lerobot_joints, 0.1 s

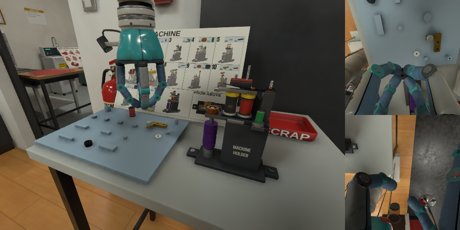R joints 116 73 -97 112 -62 84 11, 403 -251 252, 0 0 -100, -69 -73 0, 27, tips 0 -20 111, 94 0 110, 0 20 111, -94 0 110. L joints 79 58 -69 113 -88 88 110, 414 199 112, -1 -1 -100, 78 62 -1, 10, tips 0 11 122, 12 0 122, 0 -12 122, -12 0 122. Torso joints 468. Base. Head 22 24. Camera 162 35 216, 85 34 -41, 37 -93 0
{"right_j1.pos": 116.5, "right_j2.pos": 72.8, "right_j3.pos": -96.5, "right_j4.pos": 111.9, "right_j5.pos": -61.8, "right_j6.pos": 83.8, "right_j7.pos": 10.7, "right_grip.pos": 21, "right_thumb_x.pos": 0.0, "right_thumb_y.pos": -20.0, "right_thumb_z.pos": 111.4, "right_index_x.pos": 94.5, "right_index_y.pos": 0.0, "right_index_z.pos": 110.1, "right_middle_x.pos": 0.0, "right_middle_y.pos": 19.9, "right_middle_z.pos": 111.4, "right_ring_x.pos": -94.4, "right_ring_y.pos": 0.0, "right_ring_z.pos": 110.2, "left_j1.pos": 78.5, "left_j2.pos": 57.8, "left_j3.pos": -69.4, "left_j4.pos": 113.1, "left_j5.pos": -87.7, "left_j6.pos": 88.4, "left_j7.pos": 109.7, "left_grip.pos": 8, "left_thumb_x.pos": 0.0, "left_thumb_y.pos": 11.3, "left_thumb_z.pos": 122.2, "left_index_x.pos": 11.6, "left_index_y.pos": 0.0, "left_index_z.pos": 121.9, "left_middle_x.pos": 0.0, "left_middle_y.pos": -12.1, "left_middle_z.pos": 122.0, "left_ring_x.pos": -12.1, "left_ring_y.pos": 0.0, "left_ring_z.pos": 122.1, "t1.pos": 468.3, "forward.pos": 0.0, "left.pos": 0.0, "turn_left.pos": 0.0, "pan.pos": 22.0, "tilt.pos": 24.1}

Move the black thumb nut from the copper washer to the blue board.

{"right_j1.pos": 116.5, "right_j2.pos": 72.8, "right_j3.pos": -96.5, "right_j4.pos": 111.9, "right_j5.pos": -61.8, "right_j6.pos": 83.8, "right_j7.pos": 10.7, "right_grip.pos": 21, "right_thumb_x.pos": 0.0, "right_thumb_y.pos": -19.9, "right_thumb_z.pos": 111.4, "right_index_x.pos": 97.1, "right_index_y.pos": 0.0, "right_index_z.pos": 107.5, "right_middle_x.pos": 0.0, "right_middle_y.pos": 19.5, "right_middle_z.pos": 111.2, "right_ring_x.pos": -96.4, "right_ring_y.pos": 0.0, "right_ring_z.pos": 108.4, "left_j1.pos": 73.2, "left_j2.pos": 60.3, "left_j3.pos": -71.3, "left_j4.pos": 113.9, "left_j5.pos": -92.2, "left_j6.pos": 84.8, "left_j7.pos": 98.9, "left_grip.pos": 0, "left_thumb_x.pos": 0.0, "left_thumb_y.pos": 4.2, "left_thumb_z.pos": 118.3, "left_index_x.pos": 1.4, "left_index_y.pos": 0.0, "left_index_z.pos": 116.9, "left_middle_x.pos": 0.0, "left_middle_y.pos": -1.0, "left_middle_z.pos": 116.0, "left_ring_x.pos": -2.0, "left_ring_y.pos": 0.0, "left_ring_z.pos": 116.4, "t1.pos": 468.3, "forward.pos": 0.1, "left.pos": 0.0, "turn_left.pos": 0.0, "pan.pos": 22.0, "tilt.pos": 24.0}
